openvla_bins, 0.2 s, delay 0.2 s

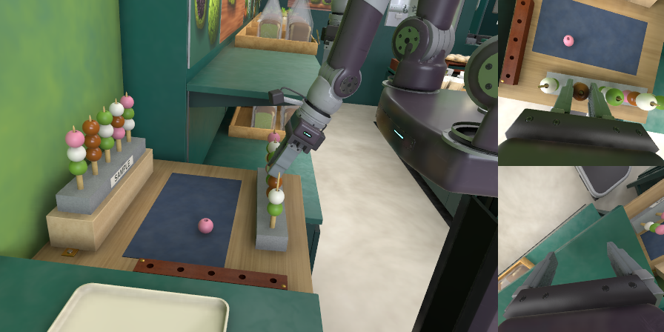R 245 -283 1112, -9 90 42, -50 32 -80, 94. L 57 3 804, -52 77 37, 3 -42 91, 31. Base. Camera 450, 9 -90 -42

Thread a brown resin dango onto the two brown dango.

128 128 128 128 128 128 255 128 128 128 128 128 128 115 128 128 128
